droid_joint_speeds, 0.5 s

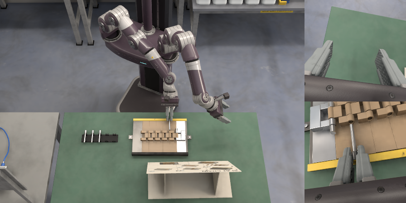R joints -69 41 63 15 -55 37 -98, 387 350 36, 65 31 -70, 42 -91 0, 11. L joints 45 28 13 90 122 -48 110, 301 632 161, -29 61 -74, 91 42 -1, 77. Torso joints 674. Base. Camera 1252 697 1775, -46 -24 -86, -43 90 -2

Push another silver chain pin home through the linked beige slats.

[0.03, 0.11, -0.13, -0.01, 0.04, -0.01, -0.07, 1.00, 0.00, 0.00, 0.00, 0.00, 0.00, 0.00, 0.00, 0.18, 0.000, 0.000, 0.000, 0.000]
